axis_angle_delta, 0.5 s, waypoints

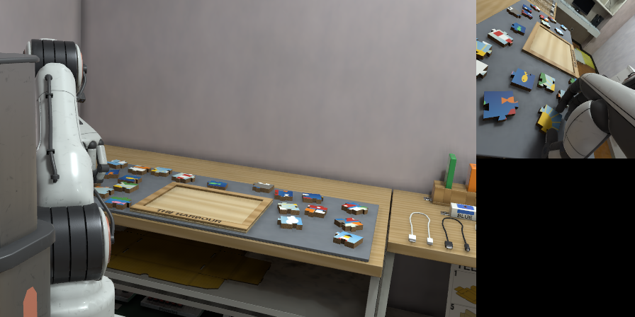R 557 289 17, 0 -2 -100, -30 -95 2, 22, tips 24 37 156, 23 98 158, 9 62 106, -14 57 94, -30 55 85. Base. Camera -592 -445 434, 93 27 -24, 29 -95 8

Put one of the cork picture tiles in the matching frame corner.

position: 0.0 0.0 1.1; rotation: 0.64 0.20 0.74 0.3; gripper: 0.7; thumb: 0.1 1.3 -0.6; index: 0.2 -1.4 -0.7; middle: 0.0 0.0 -0.9; ring: 0.0 0.0 -0.8; little: 0.1 0.2 -0.6
base: 0.0 0.0 0.0
